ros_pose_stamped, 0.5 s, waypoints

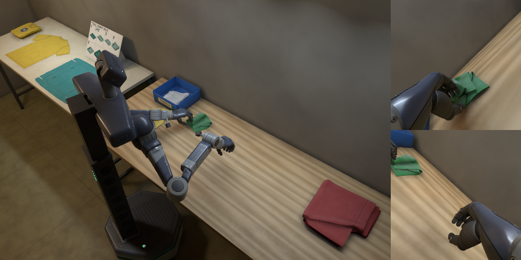R 466 -309 938, 5 2 -100, 94 34 5, 23, tips 15 28 124, 21 66 125, 4 66 126, -13 66 122, -27 68 110. L 487 98 838, 47 -8 -88, -86 15 -48, 23, tips 15 -28 124, 21 -66 126, 4 -66 125, -12 -66 122, -28 -68 109. Base. Camera -253 -1320 2305, 35 63 -69, 84 -53 -6
right_pose: {position: {x: 0.4665, y: -0.3089, z: 0.9382}, orientation: {x: 0.572, y: 0.820, z: 0.021, w: 0.016}}
right_gripper: {position: 0.0232}
right_thumb: {thumb_x: 0.0149, thumb_y: 0.0278, thumb_z: 0.1241}
right_index: {index_x: 0.0209, index_y: 0.0657, index_z: 0.1254}
right_middle: {middle_x: 0.0044, middle_y: 0.0663, middle_z: 0.1257}
right_ring: {ring_x: -0.0128, ring_y: 0.0661, ring_z: 0.1216}
right_little: {little_x: -0.0273, little_y: 0.0684, little_z: 0.1095}
left_pose: {position: {x: 0.4867, y: 0.0984, z: 0.8376}, orientation: {x: -0.623, y: 0.741, z: -0.191, w: 0.159}}
left_gripper: {position: 0.0229}
left_thumb: {thumb_x: 0.0151, thumb_y: -0.0280, thumb_z: 0.1242}
left_index: {index_x: 0.0211, index_y: -0.0660, index_z: 0.1256}
left_middle: {middle_x: 0.0037, middle_y: -0.0659, middle_z: 0.1253}
left_ring: {ring_x: -0.0123, ring_y: -0.0665, ring_z: 0.1218}
left_little: {little_x: -0.0277, little_y: -0.0682, little_z: 0.1090}
base: {forward: 0.0000, left: 0.0000, turn_left: 0.000}

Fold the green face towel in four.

right_pose: {position: {x: 0.4662, y: -0.3084, z: 0.9382}, orientation: {x: 0.572, y: 0.820, z: 0.021, w: 0.016}}
right_gripper: {position: 0.0235}
right_thumb: {thumb_x: 0.0147, thumb_y: 0.0271, thumb_z: 0.1246}
right_index: {index_x: 0.0211, index_y: 0.0666, index_z: 0.1255}
right_middle: {middle_x: 0.0044, middle_y: 0.0662, middle_z: 0.1258}
right_ring: {ring_x: -0.0130, ring_y: 0.0662, ring_z: 0.1211}
right_little: {little_x: -0.0272, little_y: 0.0686, little_z: 0.1095}
left_pose: {position: {x: 0.4884, y: 0.0974, z: 0.8256}, orientation: {x: -0.623, y: 0.741, z: -0.192, w: 0.160}}
left_gripper: {position: 0.0222}
left_thumb: {thumb_x: 0.0152, thumb_y: -0.0283, thumb_z: 0.1242}
left_index: {index_x: 0.0211, index_y: -0.0663, index_z: 0.1254}
left_ring: {ring_x: -0.0123, ring_y: -0.0667, ring_z: 0.1217}
left_little: {little_x: -0.0276, little_y: -0.0683, little_z: 0.1089}
